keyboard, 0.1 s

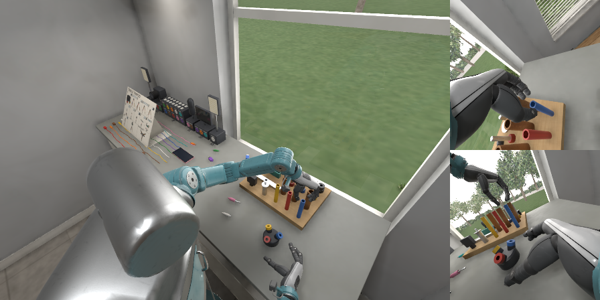R 155 818 347, -34 36 87, 93 -1 36, 95, tips 15 -9 124, 24 100 126, 6 102 126. L 270 700 509, 0 100 -1, -100 0 1, 32, tips 15 -23 125, 24 -70 125, 6 -71 125. Base. Camera 863, -4 65 76, 100 6 0

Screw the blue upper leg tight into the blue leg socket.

R> x1 L> f7
